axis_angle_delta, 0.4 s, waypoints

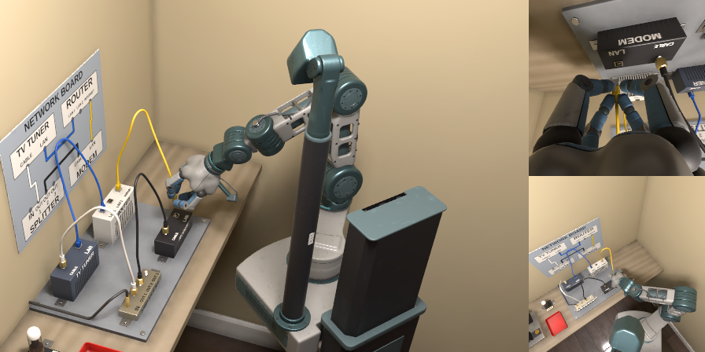R 374 239 129, 48 38 -79, 11 87 48, 15, tips 0 -20 158, 20 0 158, 0 14 156, -16 0 157. Base. Camera -910 912 1312, 64 -47 -61, -55 -83 7

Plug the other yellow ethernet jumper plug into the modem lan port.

position: -1.6 0.2 -2.1; rotation: -0.87 -0.40 -0.30 1.7; gripper: 0.0; index: 0.0 0.0 0.0; middle: 0.0 -1.1 -0.6; ring: 1.4 0.0 -0.7
base: 0.0 0.0 0.0
